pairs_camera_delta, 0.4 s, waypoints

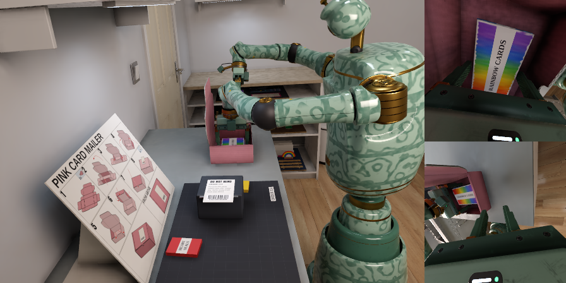R 112 -193 1508, -5 100 -8, 10 9 99, 34. L 80 15 1334, 7 92 38, 99 -3 -10, 99. Base. Camera 546, -7 -92 -37

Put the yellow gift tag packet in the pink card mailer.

R: rotation rx=+0.0 ry=+0.0 rz=+0.1 | L: position x=-4 y=-45 z=-30 rotation rx=-0.1 ry=-1.6 rz=-0.7
